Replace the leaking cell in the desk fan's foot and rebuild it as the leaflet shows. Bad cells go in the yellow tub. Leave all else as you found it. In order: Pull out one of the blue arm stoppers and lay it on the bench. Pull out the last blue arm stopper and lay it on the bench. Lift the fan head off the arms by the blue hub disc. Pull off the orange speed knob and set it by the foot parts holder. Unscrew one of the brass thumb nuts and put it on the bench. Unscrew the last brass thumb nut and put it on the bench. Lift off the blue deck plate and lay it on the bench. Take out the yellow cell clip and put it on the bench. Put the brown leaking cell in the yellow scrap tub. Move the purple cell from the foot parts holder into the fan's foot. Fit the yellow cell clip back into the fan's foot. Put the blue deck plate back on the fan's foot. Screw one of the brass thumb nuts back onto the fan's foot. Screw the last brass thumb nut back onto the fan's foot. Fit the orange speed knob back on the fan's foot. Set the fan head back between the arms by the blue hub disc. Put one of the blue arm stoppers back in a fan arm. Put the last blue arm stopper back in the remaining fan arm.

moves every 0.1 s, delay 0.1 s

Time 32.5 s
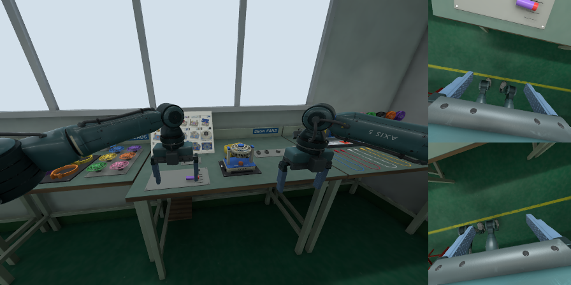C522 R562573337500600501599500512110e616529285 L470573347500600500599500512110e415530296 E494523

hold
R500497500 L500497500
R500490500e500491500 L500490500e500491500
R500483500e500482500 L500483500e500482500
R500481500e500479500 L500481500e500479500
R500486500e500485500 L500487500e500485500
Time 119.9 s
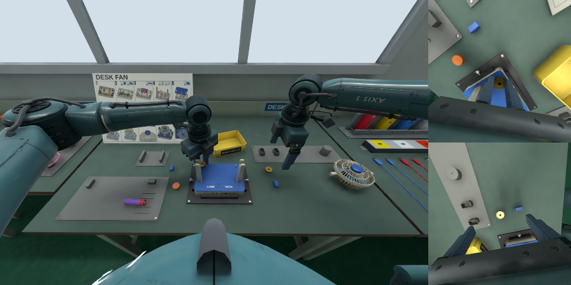C542 R553588334500600500500500400110e612523288 L489599331500600500565500576024e418540308 E500542

L500500499500446500500e499497500
L500500499500466500500
hold
hold
L500500499500500500500
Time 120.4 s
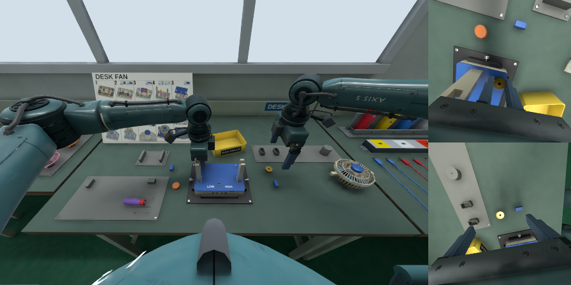C542 R553587334500600500500500400110e612523288 L489598331500600500498500600024e418539308 E500542

hold
hold
L500500499500524500510
L500500499500547500509
L500500500500557500500
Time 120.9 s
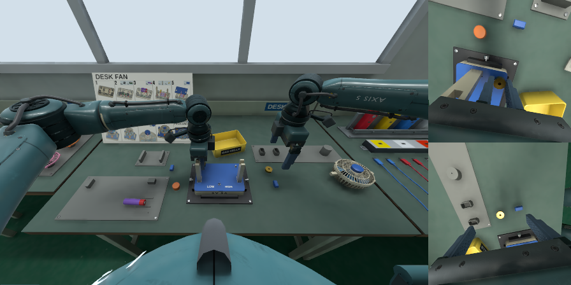C542 R553587334500600500500500400110e612523288 L489599331500600500510500600028e418539308 E500542

L500500501500557500500e500499500
L500500501500557500500
L500500500500557500500
L500500500500557500500
L500500500500557500500e499496500
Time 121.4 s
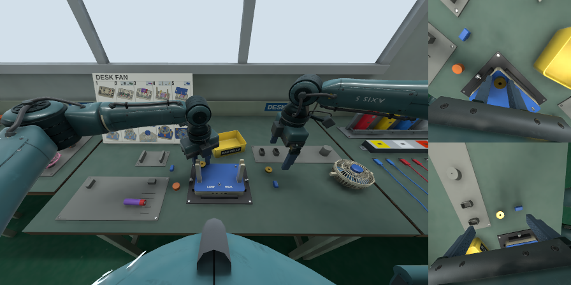C542 R553588334500600500500500400110e612523288 L489599331500600500591500542033e417540308 E500542

L500500500500557500500
L500500500500557500500
L500500500500557500500
L500500500500558501500
L500500500500557501500e500499500
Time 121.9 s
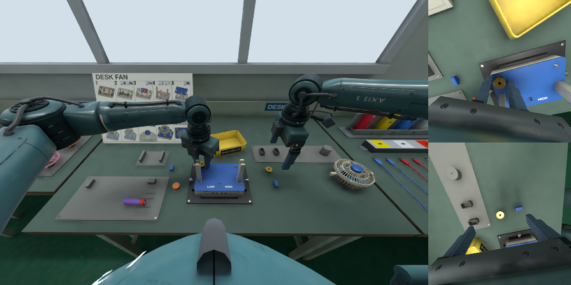C542 R553587334500600500500500400110e612523288 L489599331501600500582500443033e417540308 E500542

L500500500500557500500
L500500500500557500500
L500500500500557500500e501497501
L501500500500557500500
L500499501500557500500
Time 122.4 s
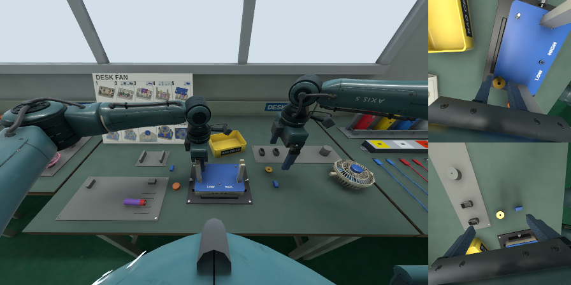C542 R553588334500600500500500400110e612523288 L489599331500600500493500400033e417539308 E500542

L500500500500558501500
L500500500500557501500
L500500500500557500500e500499500
L500500500500556500500
L500500500500557500500
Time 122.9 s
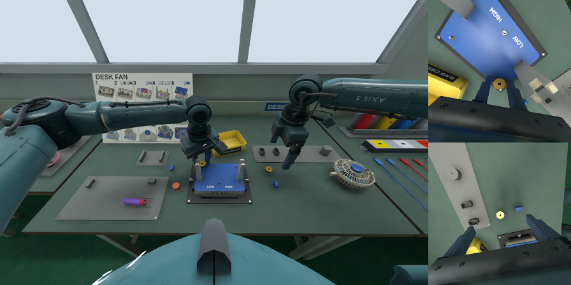C542 R553587334500600500500500400110e612523288 L489599331500600500410500455033e418539308 E500542

L500500500500558500500e500497501
L500500500500557500500
L500500500500557500500
L500500500500557500500
L500500500500554500500
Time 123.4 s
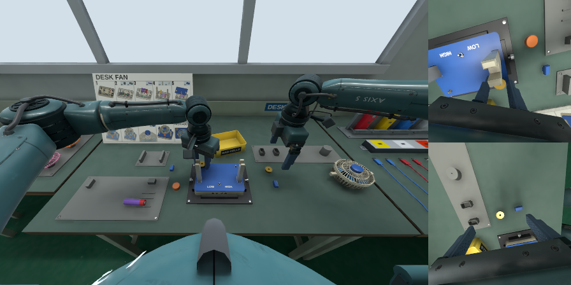C542 R553588334500600500500500400110e612523288 L489599331500600500416500554033e418539308 E500542

L500500500500534500500
hold
hold
hold
L500500500500477500482e499496500
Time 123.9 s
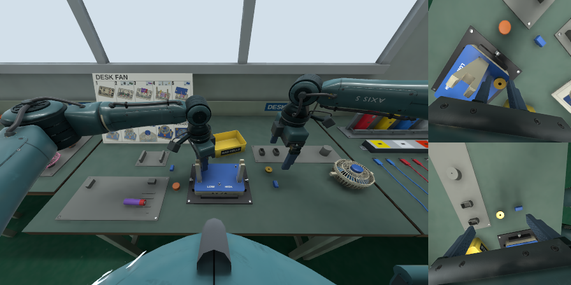C542 R553588334500600500500500400110e612523288 L489599331500600500453500589033e417540308 E500542

L500500500500454500500
L500500500500443500500
L500500499500443500500
L500500500500443500500e499498500
L500500500500443500500
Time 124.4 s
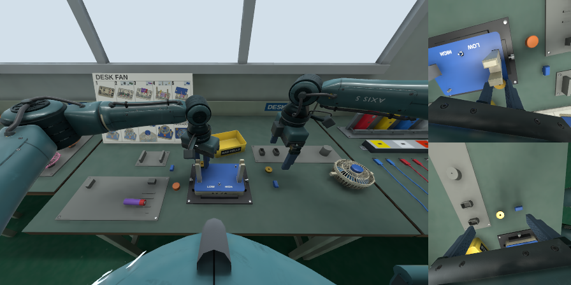C542 R553588334500600500500500400110e612523288 L489599331500600500406500534024e417540308 E500542

L500500500500443500500
L500500500500443500500
L500500500500443500500e499498500
L500500500500443500500
L500500500500443500500
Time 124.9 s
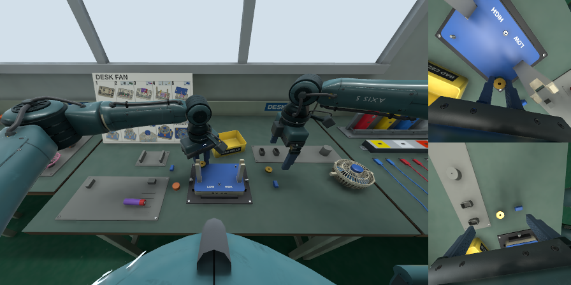C542 R553587334500600500500500400110e612523288 L489599331500600500423500436024e418539308 E500542

L500500499500443500500
L500500499500443500500e499498500
L499500499500443500500
L499500499500443500500
L500500499500442500500
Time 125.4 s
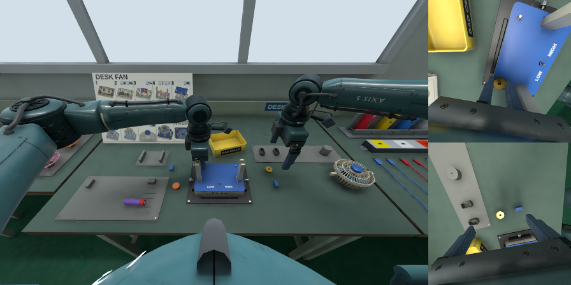C542 R553587334500600500500500400110e612523288 L489598331500600499515499401024e418539308 E500542

L500500499500442500500e500500500
L500500499500443500500
L500500499500444500500e499497500
L500500499500443500500
L500500499500443500500
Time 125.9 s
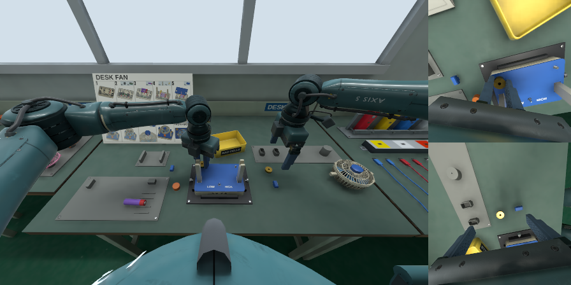C542 R553588334500600500500500400110e612523288 L489599331500600500593500463024e417539308 E500542

L500500499500443500500
L500500499500443500500e500500500
L500500499500444500500
L500500499500443500500e499497500
L500501499500443500500
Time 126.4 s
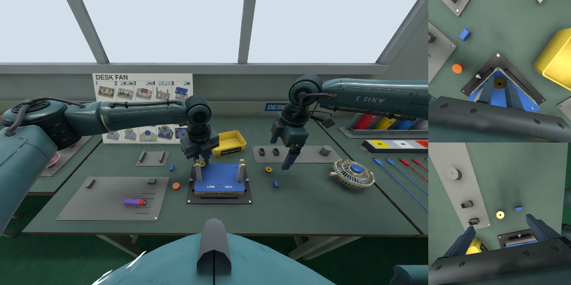C542 R553588334500600500500500400110e612523288 L489599331500600500579500561024e417540308 E500542

L500500499500443500500
L500500499500446499500
L500499500500466499500
L500498500
hold
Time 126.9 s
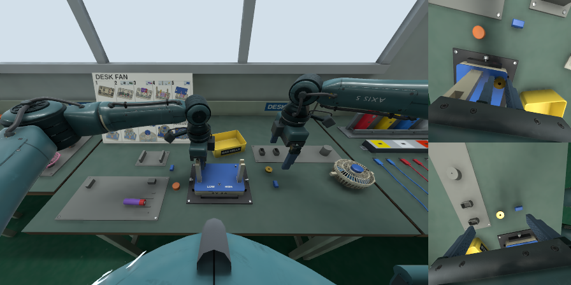C542 R553587334500600500500500400110e612523288 L489598331500600500501500600024e417540308 E500542

hold
L500499500
hold
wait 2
L500492500
R499500500 L498485500500501500500e498488499
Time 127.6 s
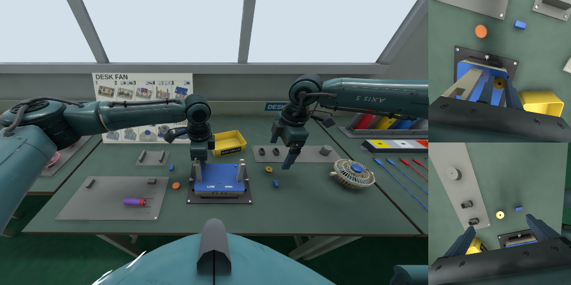C542 R553587334500600500500500400110e612523288 L489598331500600500499500600024e417540308 E500542

R493500498 L486484501500506500500
R484499496 L472489503499512500500
R470499493 L458494505499513500500
R459499491 L449497505500512500500
R452499489 L445500505500509501500
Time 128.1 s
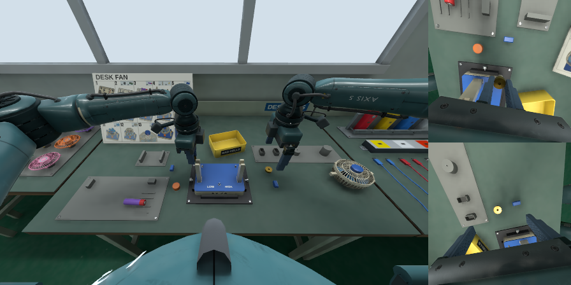C542 R546587332500600500500500400110e608522291 L479592332500600500512500599024e408536304 E500542

R449498488501500500500 L446501505500508501500
R448498488 L446501505500508500500e466500474
R448498488 L445502506500507500500e467500472
R450499488 L446503506500507500500e472501473
R453501489 L446504505500507501500e475501473
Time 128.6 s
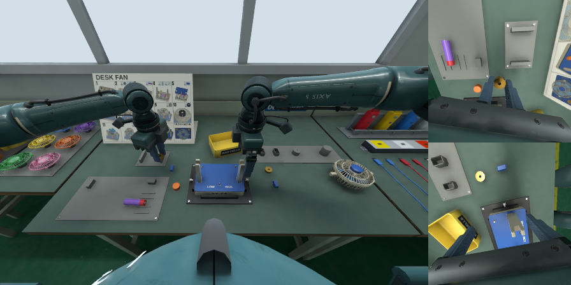C542 R520587326500600500500500400110e590519302 L450593335501600500528500596024e389537291 E500542

R463507491 L446505505500508501500e478501474
R475513494 L445505505500509501500
R488515497 L447509505500511500500
R496512500 L451513505500512500500
R500507500 L464516504500512500500
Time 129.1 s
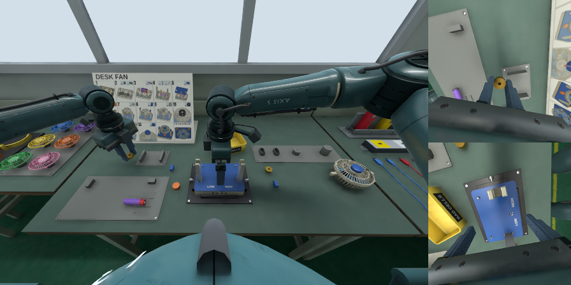C542 R503591321500600500500500400110e576520308 L421595338500600500542500591024e377538277 E500542

L478517502500511501500
R501500500 L490514501500508501500
L497511500
L500506500
hold
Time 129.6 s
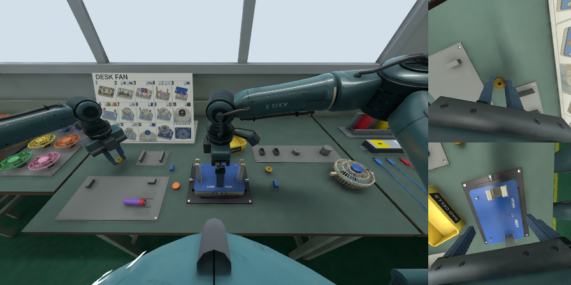C542 R503592321500600500500500400110e576521308 L410603339500600500556500583024e375541273 E500542

hold
R500506500 L500505500
R500513500 L500510500
R500518500 L500512500
R500519500 L500510500
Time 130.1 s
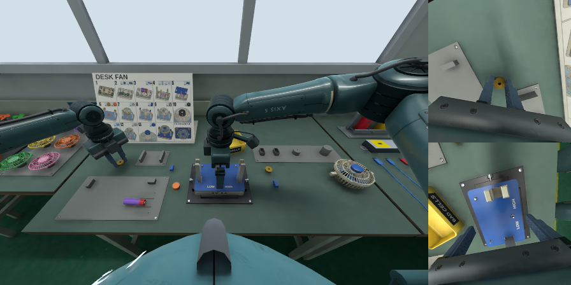C542 R503596321500600500500500400110e575523309 L410606339500600500556500583024e375542273 E500542

R499516499 L500507500
R500511500 L500505500
R500507500 L500503500
hold
R500501500
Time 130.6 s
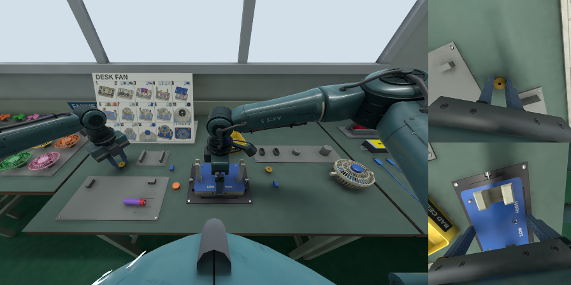C542 R503602321500600500500500400110e575527310 L410609339500600500556500583024e375543273 E500542

R500500500500500500486
hold
hold
hold
hold
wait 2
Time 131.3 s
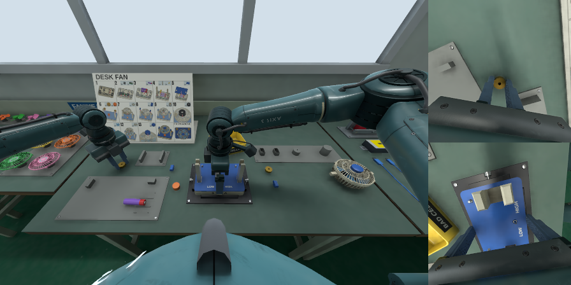C542 R503602321500600500500500400107e575527310 L410609339500600500556500583024e375543273 E500542

hold
L500501500
L500500500500500500515
hold
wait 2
L500498500500500500488
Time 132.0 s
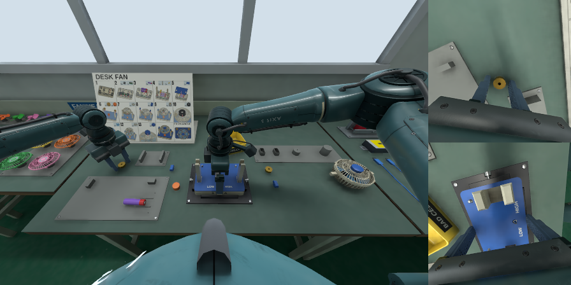C542 R503602321500600500500500400107e575527310 L410609339500600500556500583039e375543273 E500542

R500496500 L500492500
R500491500 L502483500500502500500e500492501
R500481500 L507476499500508500500e500489501
R500471500 L515472498500515500500
R500458500e503476494 L530473496500519500500
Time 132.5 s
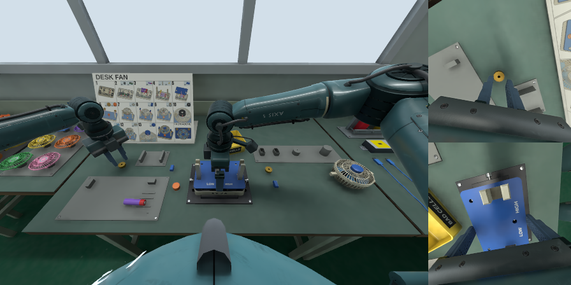C542 R503597321500600500500500400107e575525309 L412601339500600500562500578027e375540273 E500542

R502450500 L543477495499519500500
R513453500 L551482494499517500500
R527464499 L555487494500515500500
R542482499 L556491493500513500500
R552495499 L557493493500512499500
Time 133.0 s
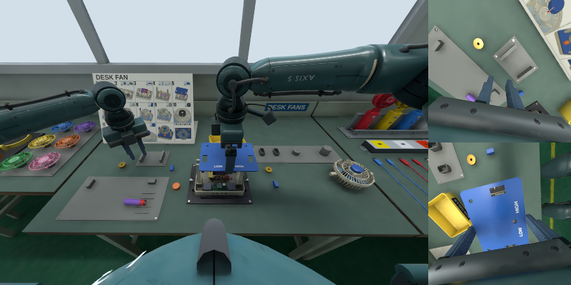C542 R510575321500600500500500400107e582514304 L437591336500600500583500555027e381537282 E500542

R557503499 L557495493500513499500e528494528
R558505499 L558496493500514500500e532494529
R558506498 L557496493500513500500e537494529
R558507498e542510465 L558497493500511499500
R558510499e537512464 L557498493500511499500
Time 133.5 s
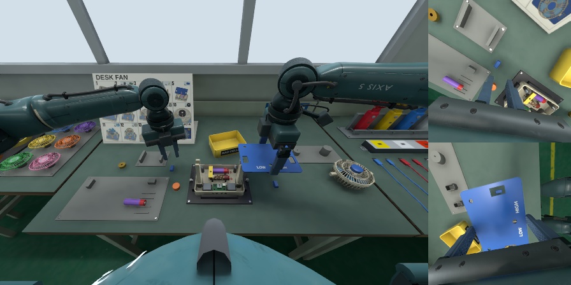C542 R540577321500600500500500400107e607518291 L467589332500600500594500534027e397535297 E500542

R556512499 L557498493500512500500
R554518498 L554500494500514500500
R551524498499500499500 L549503494500516499500
R545532499 L533506496500516499500
R537538500 L518507498500513500500
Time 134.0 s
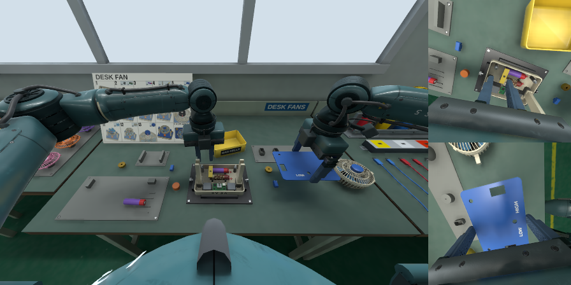C542 R569586321500600500500500400107e624527272 L495589329500600500600500509027e420535309 E500542

R524540500 L506510499500507500500
R513537499e503508495 L501511500
R505527500 L499508500
R501516501
R500507500
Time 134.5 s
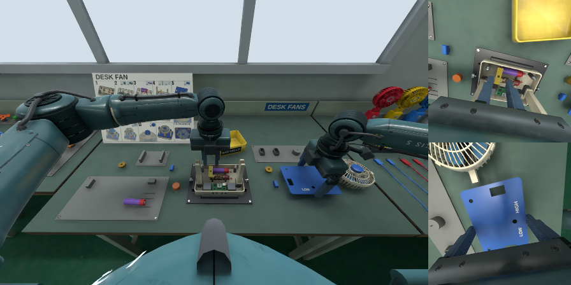C542 R578604320500600500500500400107e628533266 L497593328500600500600500500027e424537310 E500542

hold
R500500500
hold
R500501500 L500501500
R500505500 L500506501
R500510500 L499512500
R499511500 L499517500
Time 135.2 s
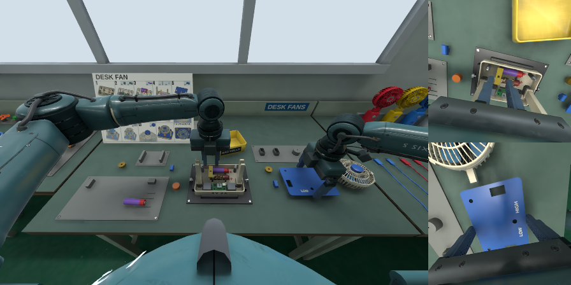C542 R578606320500600500500500400107e628534266 L497594328500600500600500500027e424538310 E500542

R499510500 L499518500
R500508500 L500516500
R500505500500500500510 L500511500
R500502500 L500506500
hold
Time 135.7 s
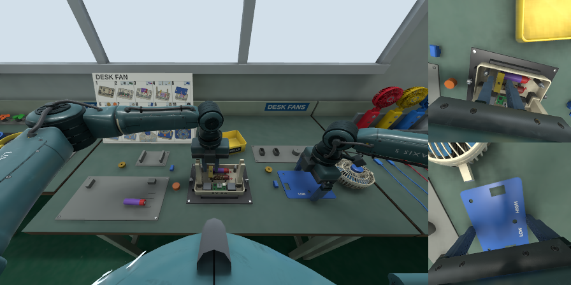C542 R578611321500600500500500400108e628535267 L497602328500600500600500500027e424542310 E500542

L500501500
L500501501500501500473
Le499495500
L500500500500500500500
hold
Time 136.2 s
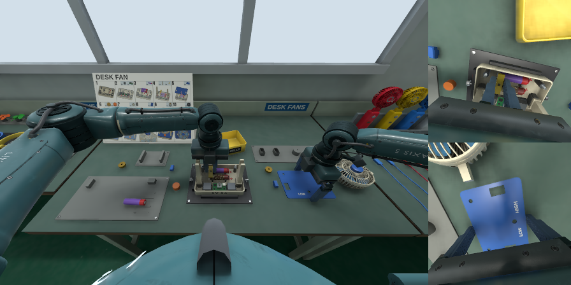C542 R578611320500600500500500400110e628535267 L497603329500600500600500500014e424542310 E500542

hold
hold
R500493500 L500496500
R500483500499500500460 L500491500
R500466500500497500500 L497483502
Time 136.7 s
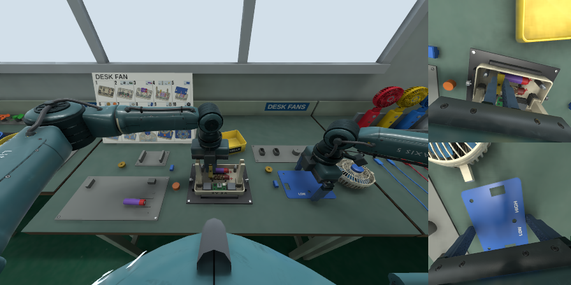C542 R578609320500600500500500400110e628535267 L497602328500600500600500500013e424541309 E500542

R499454499500493500500 L491475507
R496451500500488500500 L477486517
R492454501499483500500e498485502 L464495528
R486459501499480500500e495482507 L456502533
R481463501500480500500 L455505534
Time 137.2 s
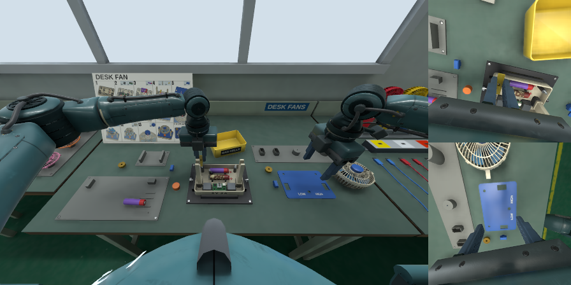C542 R576586321500600500520500402069e628530265 L486596337500600500600500500013e418538308 E500542

R476469501500481500500 L457508532
R471472501500480501500 L459508531
R466477502499480501500 L465511527
R461481502499480500500 L472513521
R455487503500481500500 L484514512
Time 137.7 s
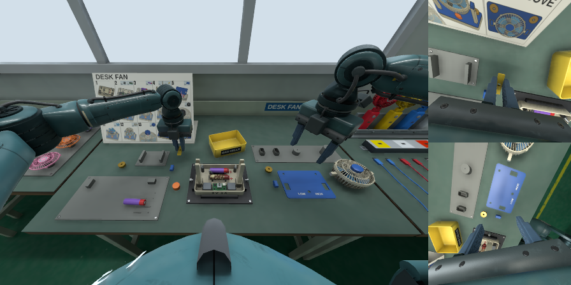C542 R561571321500600500554500416069e622521274 L465600353501600500600499500013e408540304 E500542

R450491502500481500500 L495512504
R446495502500481500500e466486533 L500507500
R445499503500482501500e462487532
R444503503500482501500
R444507503500482501500 L501500500
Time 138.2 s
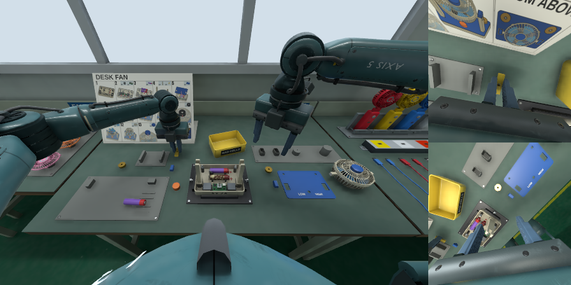C542 R533568322500600500580500439069e605515291 L462604355500600500600500500013e407543303 E500542

R449511503500481501500
R455515502500481500500
R462520502501481500500
R469524502501480501500e473511514
R477529501500480501500e480514511
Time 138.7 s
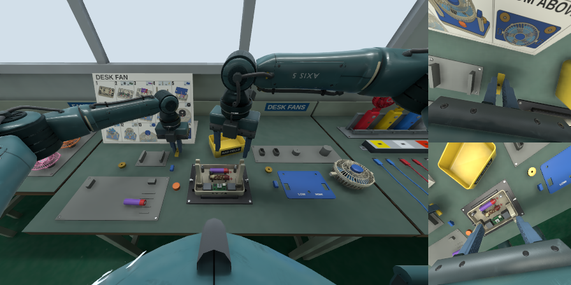C542 R509576323500600500596500471069e584516304 L462604355500600500600500500013e407543303 E500542

R483531501500482501500e484516509
R489531500500484500500e490516507
R495527501500487500500e494515505
R499521501500493500500e497511503
R500515500e501507501
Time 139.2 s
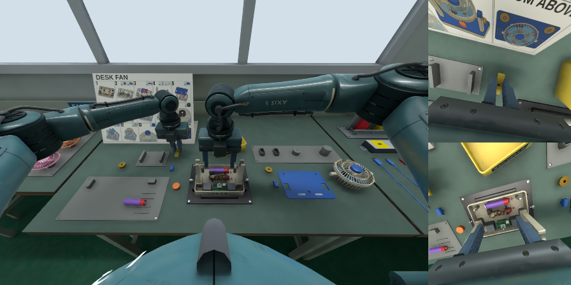C542 R503591323500600500600500500069e576524309 L462604355500600500600500500013e407543303 E500542

R500508499
hold
hold
hold
R500507501 L500505500
R500515501 L500511500
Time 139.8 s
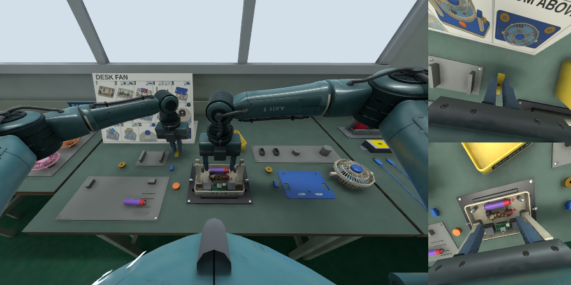C542 R503594323500600500600500500069e576526309 L462604355500600500600500500013e407543303 E500542

R500521500 L500513500
R500522499 L500510500
R500518499 L500507500
R500513500 L500506500e500499500
R500507501
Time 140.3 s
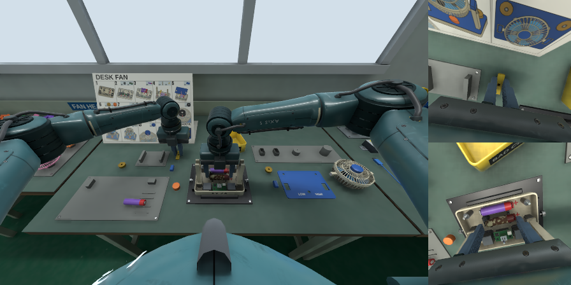C542 R503604323500600500600500500069e575531310 L462610355500600500600500500013e408545303 E500542

hold
R500501500
hold
R500501500500500500483
R500500500
hold
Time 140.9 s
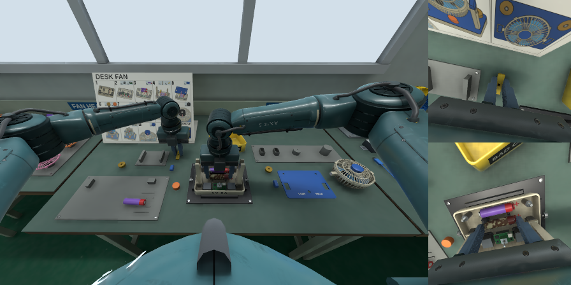C542 R503605323500600500600500500065e575532310 L462609355500600500600500500013e408544304 E500542

hold
hold
hold
L500501500500500500517
hold
hold
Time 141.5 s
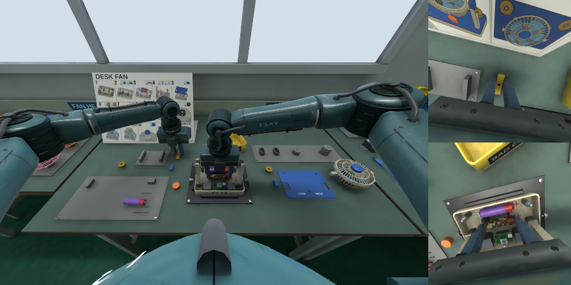C542 R503605323500600500600500500063e575532310 L462609355500600500600500500021e408544304 E500542

hold
R500498500 L499496500500500500540
R500495500 L499488500500500500540
R500488500 L497476494500500500538
R500479500 L494465484500501500500
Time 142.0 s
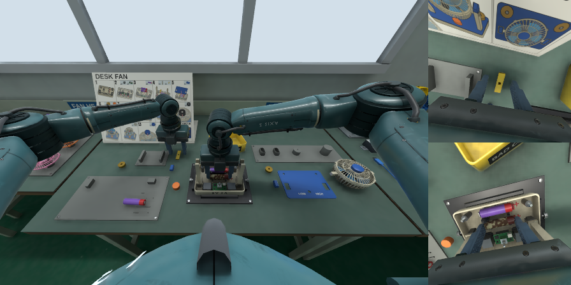C542 R503604323500600500600500500063e575532310 L462606355500600500600500500052e407544303 E500542

R501469505501498501500 L489464471
R502462514501493501500 L483471460500501500500
R506470526499491500500e501486498 L479481453500501500500e465489473
R509481539499491499500e497493500 L478489450e465492471
R511491547500492500500e494500502 L478493448499501500500e467495468
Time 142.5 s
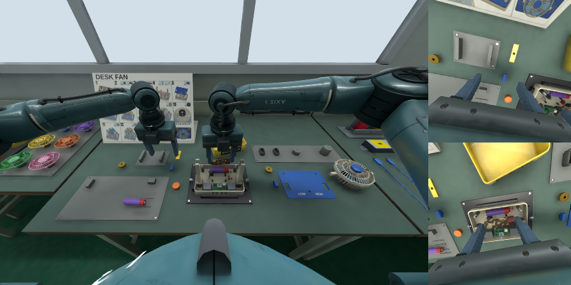C542 R504590331499600500600501509063e577526309 L454592336500600501600500498076e394537295 E500542

R512498549500493500500 L478496448
R512501550500494500500 L478497448499501500500
R511502549500494500500 L478498448
R509504543500493500500 L481502453499501500500
R508504535501493500500 L485507462499502501500
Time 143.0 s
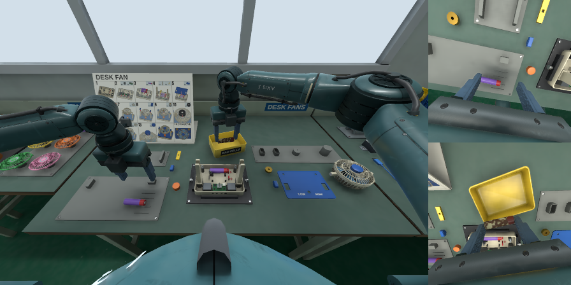C542 R510589357499600499598501522063e571528311 L443590309500600501600500497076e377536276 E500542

R506505526501494500500 L490511475
R503505514501495500500 L495512488
R500504505 L498510497
R500502501500499500500 L500505500
hold
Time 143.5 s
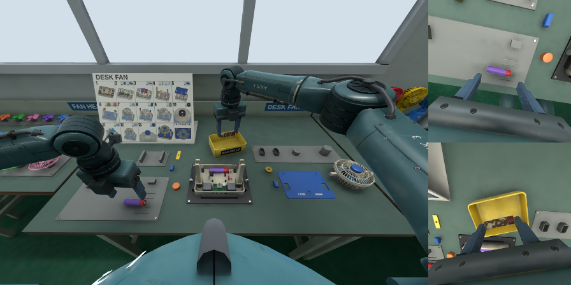C542 R512591366499600500595501530063e565531312 L439595301500600500600500495076e372539267 E500542

R500500500
hold
R500504500 L499503500
R500512500 L499510501
R500522500500500499500 L499516501500500499500
R500528501 L499519502
